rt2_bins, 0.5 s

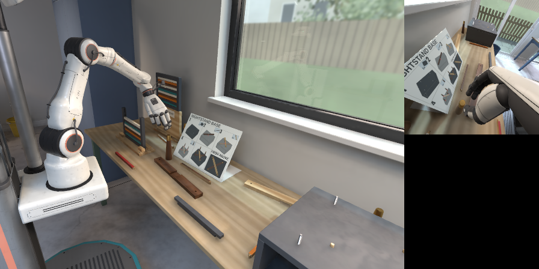R 588 220 994, 30 14 -94, -3 -99 -15, 26, tips 21 43 176, 33 90 178, 9 90 178, -14 57 94, -30 55 84. Base. Camera 71 -948 1461, 52 77 -38, 84 -54 5

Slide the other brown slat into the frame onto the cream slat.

0 143 85 106 143 138 58 207 128 128 128 128 128 128 128 128 128 128 128 128 128 128 128 128 128 128
